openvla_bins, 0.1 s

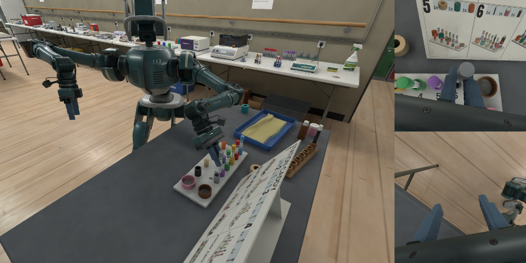R -544 -75 872, -3 92 39, -26 -38 89, 60. L 83 110 714, 44 90 3, -73 38 -58, 12. Base. Camera 1333, 1 -84 -55

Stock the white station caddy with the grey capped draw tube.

128 128 128 128 128 128 139 126 129 129 128 128 128 23 128 128 128
